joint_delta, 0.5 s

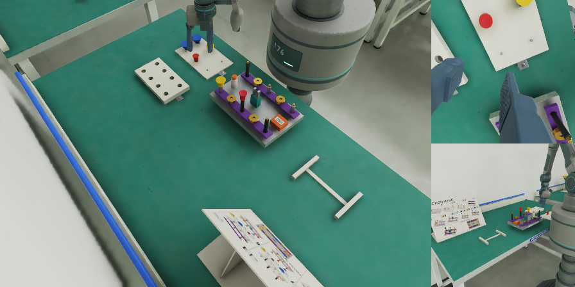R joints 24 29 132 2 18 -77, 387 -159 949, 1 1 -100, -77 63 0, 52. Torso joints 281. Base. Camera 872 547 1652, -31 -45 -84, -79 61 -3

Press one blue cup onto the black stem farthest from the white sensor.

R651580416480501467500 B500500500
